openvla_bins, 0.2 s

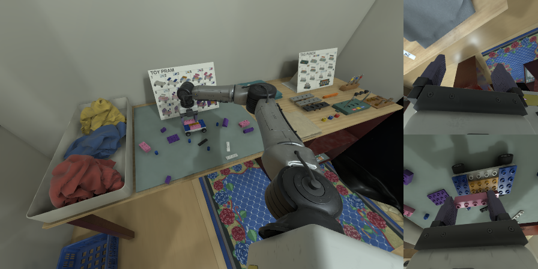R -72 -83 760, 0 69 72, 95 -23 21, 62. L -354 506 -73, 0 68 73, 36 -68 63, 94. Head -69 47. Camera 598, 0 -68 -73

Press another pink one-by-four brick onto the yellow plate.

139 119 147 128 128 128 145 128 128 128 128 128 128 255 128 128
